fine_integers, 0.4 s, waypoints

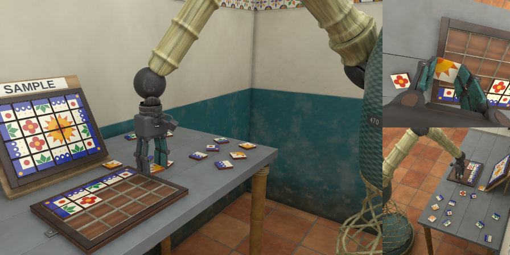R 768 -123 72, 2 3 -100, 77 63 3, 49. Base. Camera 722 671 410, -8 -96 -28, -100 9 -1
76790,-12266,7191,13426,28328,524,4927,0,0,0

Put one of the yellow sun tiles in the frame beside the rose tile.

86596,-7603,6623,11986,28711,1019,4242,-4,1,2
